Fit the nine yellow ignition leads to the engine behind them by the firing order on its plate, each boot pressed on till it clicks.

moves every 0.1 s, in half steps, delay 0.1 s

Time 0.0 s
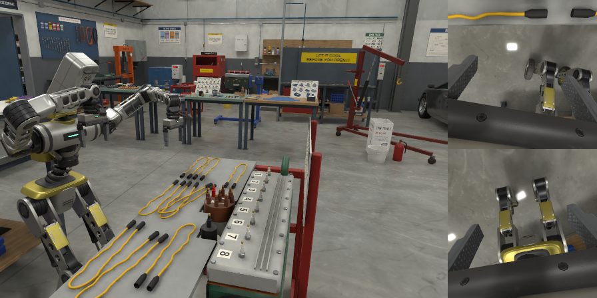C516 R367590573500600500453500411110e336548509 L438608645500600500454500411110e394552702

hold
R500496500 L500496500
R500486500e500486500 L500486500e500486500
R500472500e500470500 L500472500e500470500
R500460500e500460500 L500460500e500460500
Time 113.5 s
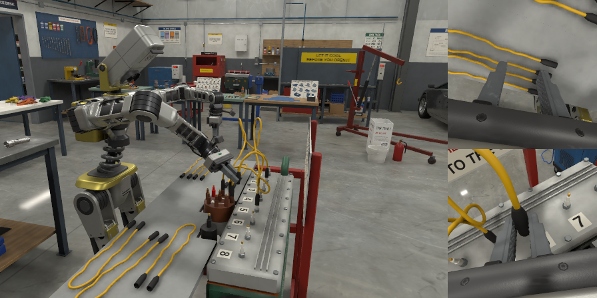C516 R518610515574550455448500415017e442541494 L492604648500600499484499401040e443549701

R537564469496494493500 L500500500
R542548474
R545528475
R540512479
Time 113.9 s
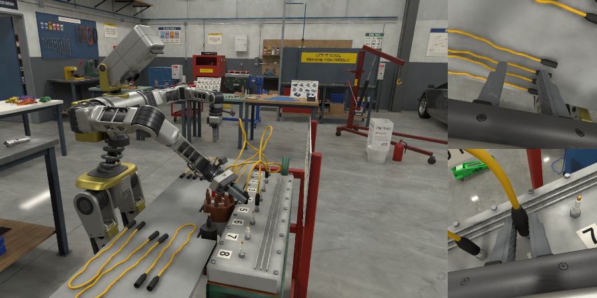C516 R526623508578545456451500413017e444551495 L492604648500600499484499401040e442549701

R522504488
hold
R501500502
hold
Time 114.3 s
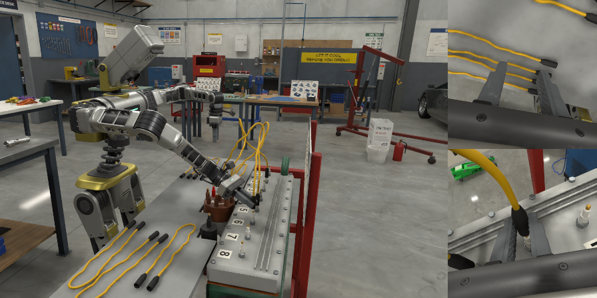C516 R530624506578545456451500413017e444552496 L492604648500600499484499401040e443549701

hold
hold
R500508500
R499516498
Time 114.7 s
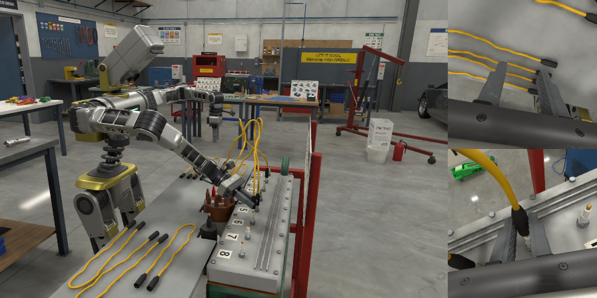C516 R531625506578545456451500413017e445553496 L492604648500600499484499401040e443549701

R499520498
R500518500
R500516500502500499500
R500516500
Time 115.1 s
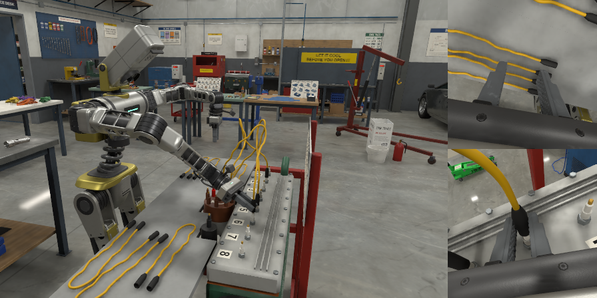C516 R530628506578546457451500413017e445556497 L492604648500600499484499401040e443549701

R500514500
R500514500
R498512501
hold
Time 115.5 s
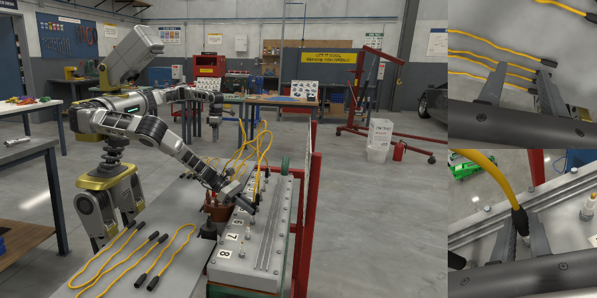C516 R531630506578545457451501413017e445557497 L492604648500600499484499401040e443549701

hold
hold
hold
R498526501
R498542501
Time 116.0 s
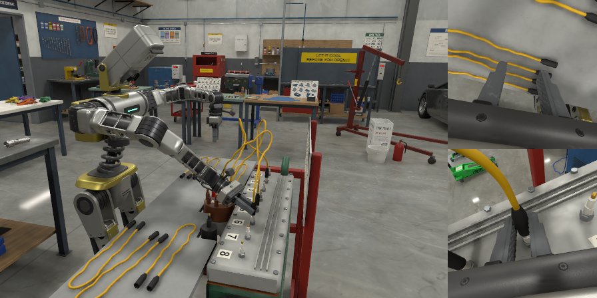C516 R531631506578544456451501413017e445558498 L491604648500600499484499401040e443549701

R498546501
R498554501
R498552501
R498556501
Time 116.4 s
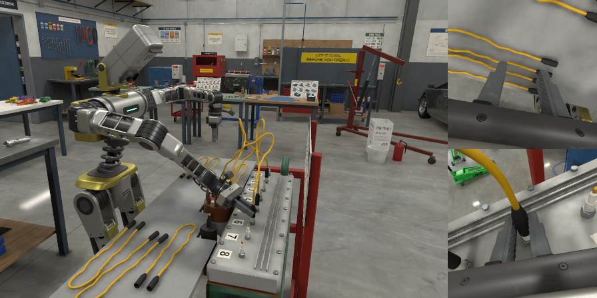C516 R531632506579541455451501413017e445561499 L491604648501600499484499401040e442549701

hold
R498554501
R498538501
R498522501
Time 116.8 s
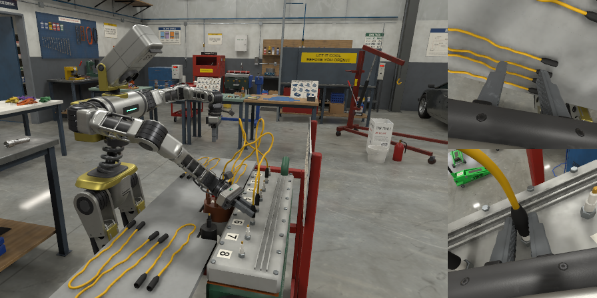C516 R531633506579541455450501413017e445561499 L491604648500600499484499401040e443549701

R498506501
R498492501
R498490501
hold
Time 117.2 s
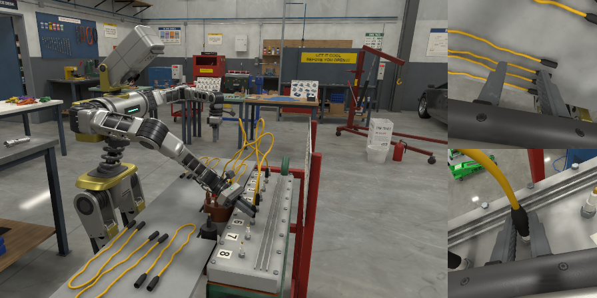C516 R531633506578546457451500413017e445559497 L492604648500600499484499401040e443549701

hold
hold
R496490501499500498510
hold
hold
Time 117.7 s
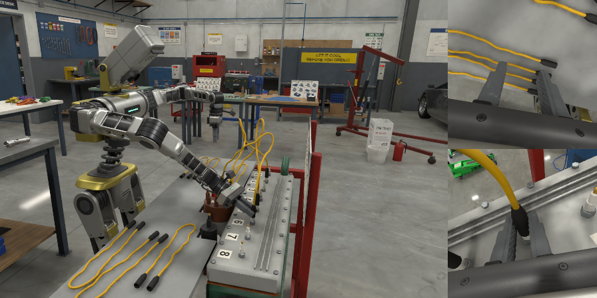C516 R531632506578545457451501413027e445558497 L492604648500600499484499401040e443549701

hold
R500498500
R486482508
R468464519501500504500
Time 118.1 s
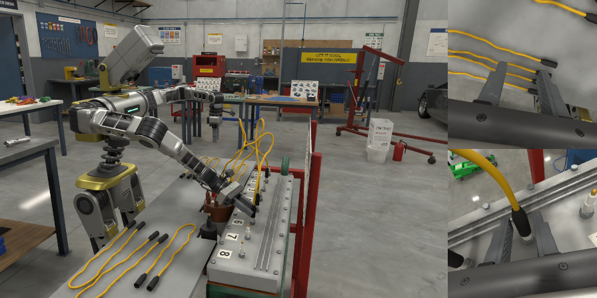C516 R530631506578545457451501413027e445557496 L492604648500600499484499401040e443549701

R454448527505500511500e488436480
R448434529509500518500e484422480
R444426528513500525500
R441428527517502533500e467426470
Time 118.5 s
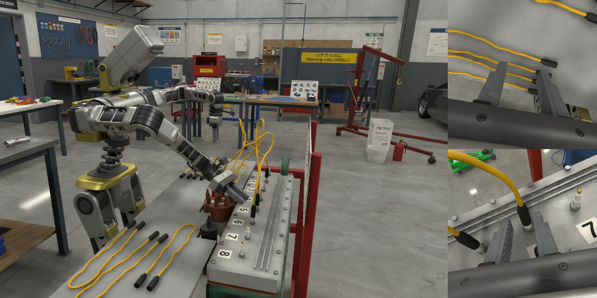C516 R520618512573554460452500412027e441541491 L492604648500600499484499401040e443549701

R448450521518502534500e467448470
R453474511518504534504
R459494503520504534500
R463502500522504533505
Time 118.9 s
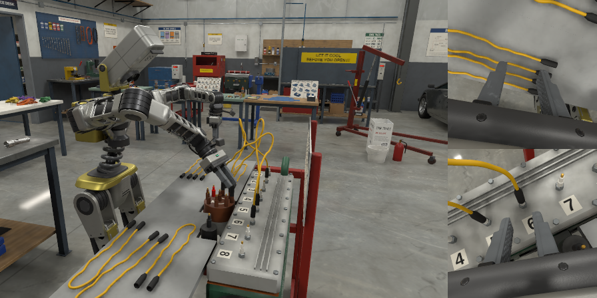C516 R509609515557576467450500413027e435533486 L492604648500600499484499401040e443549701

R462508496520506534500
R462508496520506534500
R462508498520504534500
R462508496522504533504
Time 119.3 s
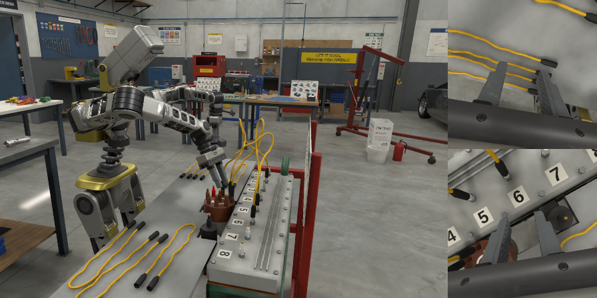C516 R501610515535591478447500415032e432533482 L492604648500600499484499401040e443549701

R462508496521506531500
R462508496521506531500
R462506498521506531500
R460506497521508531503
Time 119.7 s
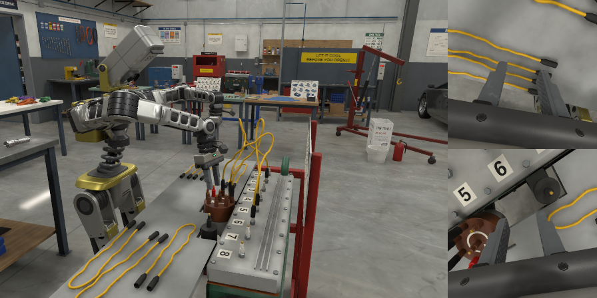C516 R492612514511599493444500417036e430537478 L492604648500600499484499401040e443549701

R455508496521510531500
R453508496521512530500
R453508496522514527500
R451508495522518527500
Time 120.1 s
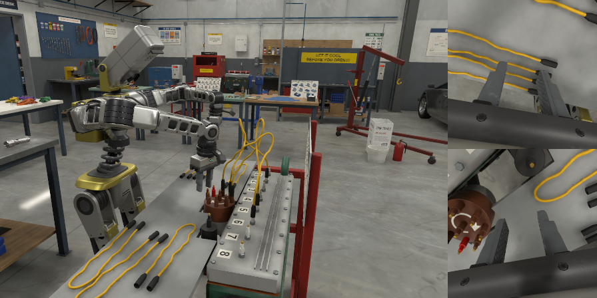C516 R483613514489599509437500422039e427541474 L492604648500600499484499401040e443549701

R449506496522520525500
R447506496523520523500e474518474
R445508497523522523500e465516470
R443508495522524521500e460516470
